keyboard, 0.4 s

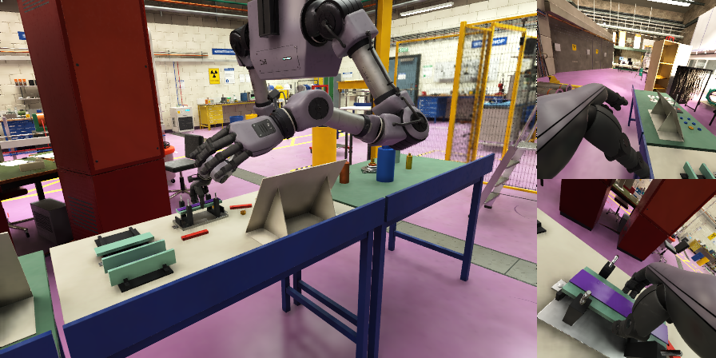R -333 491 1332, 0 100 0, -60 0 80, 49, tips 15 15 124, 23 79 125, 5 79 125, -12 43 55, -28 40 51. L -111 142 650, -70 66 26, 53 24 82, 96, tips 15 12 123, 26 -105 124, 5 -106 125, -16 -106 122, -40 -102 103. Base. Camera 569, -1 28 96, 100 4 0

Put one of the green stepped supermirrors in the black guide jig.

R> d1 f29 x15
